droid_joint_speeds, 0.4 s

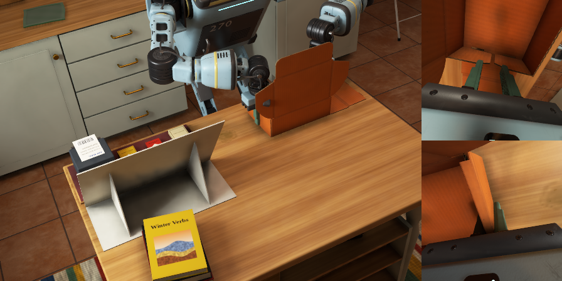R joints 116 29 -91 95 83 -86 66, 528 -122 21, 0 0 -100, 0 -100 0, 9. L joints 124 30 -92 98 89 -87 -22, 529 117 83, 4 -1 -100, -100 0 -4, 34. Torso joints 313. Base. Camera 1815 -821 1163, -71 28 -64, 43 90 -9

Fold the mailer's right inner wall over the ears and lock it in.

[0.12, 0.04, 0.01, 0.11, 0.08, -0.06, 0.06, 0.81, 0.11, 0.10, 0.08, 0.11, 0.09, -0.12, 0.28, 0.72, 0.000, 0.001, 0.001, 0.002]
